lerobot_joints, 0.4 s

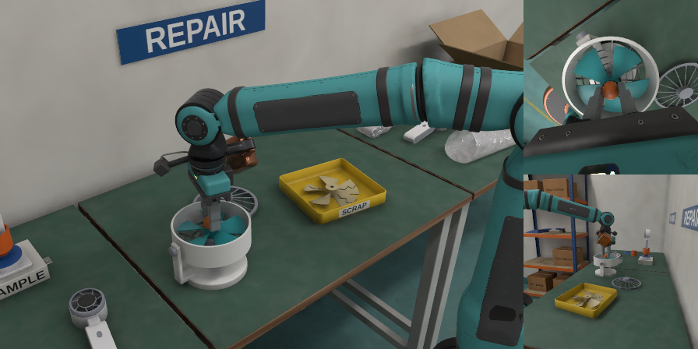R joints -38 -6 110 0 76 137, 477 330 920, 0 0 -100, 99 -15 0, 27. Camera -306 732 1559, 71 -47 -52, -56 -83 0
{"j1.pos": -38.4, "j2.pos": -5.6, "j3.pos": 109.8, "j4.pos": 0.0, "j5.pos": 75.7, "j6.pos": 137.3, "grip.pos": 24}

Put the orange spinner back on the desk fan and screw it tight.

{"j1.pos": -38.4, "j2.pos": -5.5, "j3.pos": 109.8, "j4.pos": -0.1, "j5.pos": 75.8, "j6.pos": 138.7, "grip.pos": 51}
